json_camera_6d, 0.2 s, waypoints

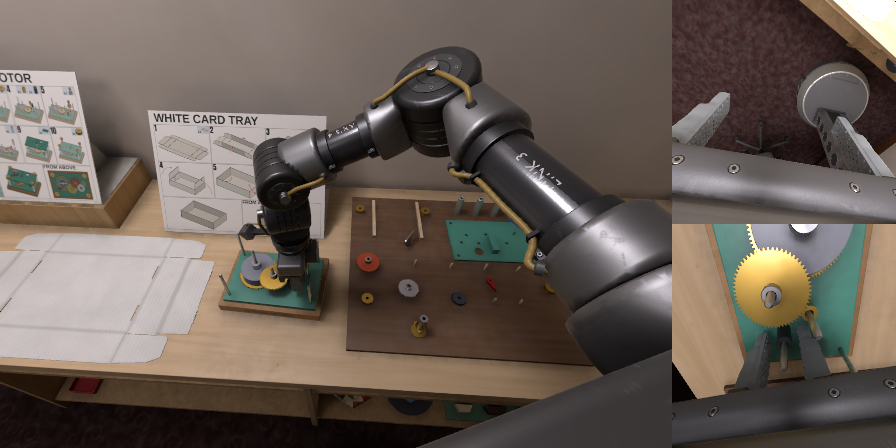R -81 115 686, 0 67 74, -1 -74 67, 29. L -510 210 270, 0 67 75, 96 -22 19, 110. Base. Head -17 48. Camera 652, 0 -67 -75
{"right": {"position": [-0.081, 0.115, 0.686], "rotation": [-1.000, 0.012, -0.008, -0.014, -0.745, 0.667], "gripper": 0.029}, "left": {"position": [-0.510, 0.210, 0.270], "rotation": [-0.291, -0.714, 0.637, 0.957, -0.217, 0.193], "gripper": 0.110}, "base": [0.000, 0.000, 0.000], "head": [-0.294, 0.842]}

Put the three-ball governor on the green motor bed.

{"right": {"position": [-0.081, 0.101, 0.669], "rotation": [-1.000, 0.011, -0.009, -0.014, -0.744, 0.668], "gripper": 0.029}, "left": {"position": [-0.510, 0.210, 0.269], "rotation": [-0.291, -0.714, 0.637, 0.957, -0.217, 0.194], "gripper": 0.110}, "base": [0.000, 0.000, 0.000], "head": [-0.295, 0.842]}
